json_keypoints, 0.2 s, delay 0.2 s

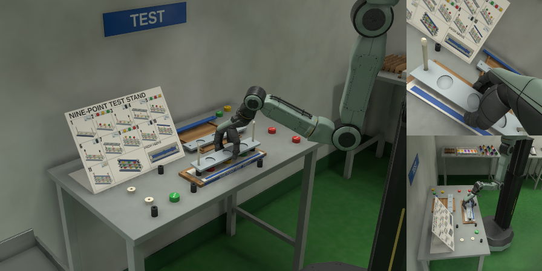R 517 57 58, -10 12 -99, 90 -42 -14, 47, tips 20 23 149, 31 92 150, 8 87 150, -13 49 77. Base. Camera 25 1521 863, 34 -84 -43, -93 -38 0
{"arm": {"points": [529.1, 43.1, 176.2, 487.1, 71.5, 62.4, 547.4, 43.2, 52.9], "thumb": [19.8, 23.2, 148.6], "index": [30.7, 91.9, 150.1], "middle": [8.4, 87.2, 149.6], "ring": [-13.4, 48.9, 76.9]}, "base": [0.0, 0.0, 0.000]}

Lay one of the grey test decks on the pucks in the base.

{"arm": {"points": [529.1, 43.2, 176.6, 485.3, 72.5, 63.0, 549.4, 42.4, 53.0], "thumb": [19.8, 20.7, 148.6], "index": [30.7, 94.1, 150.0], "middle": [8.4, 88.8, 149.6], "ring": [-13.4, 48.8, 77.4]}}
